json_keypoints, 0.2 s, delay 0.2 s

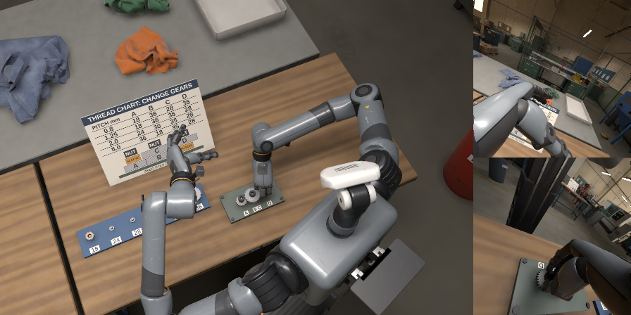R 379 -111 929, -2 -1 -100, -71 70 0, 16, tips 18 31 123, 25 63 124, 6 63 124, -13 42 57. L 485 84 1364, 15 -88 -45, -99 -15 -4, 96, tips 17 13 122, 29 -106 124, 6 -107 125, -18 -107 121. Base. Camera -66 464 2581, 33 -31 -89, -69 -73 0
{"right": {"points": [380.7, -109.9, 1049.2, 391.3, -123.8, 929.1, 365.9, -98.7, 929.3], "thumb": [17.5, 31.1, 123.2], "index": [25.0, 63.2, 124.4], "middle": [5.6, 63.3, 124.3], "ring": [-13.4, 41.6, 57.3]}, "left": {"points": [466.9, 188.9, 1418.2, 427.7, 75.0, 1361.0, 542.3, 92.1, 1366.2], "thumb": [16.8, 12.6, 122.0], "index": [29.1, -105.9, 123.5], "middle": [5.6, -106.9, 124.6], "ring": [-18.0, -107.0, 121.0]}, "base": [0.0, 0.0, 0.000]}

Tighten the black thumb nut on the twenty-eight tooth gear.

{"right": {"points": [380.4, -110.2, 1049.1, 379.2, -121.2, 929.2, 379.3, -100.4, 929.0], "thumb": [17.7, 43.0, 119.7], "index": [24.0, 56.3, 122.4], "middle": [5.6, 56.9, 121.8], "ring": [-13.2, 41.2, 57.5]}, "left": {"points": [467.3, 189.6, 1417.7, 428.2, 75.7, 1360.6, 542.8, 92.8, 1365.7]}, "base": [0.1, -0.1, 0.000]}
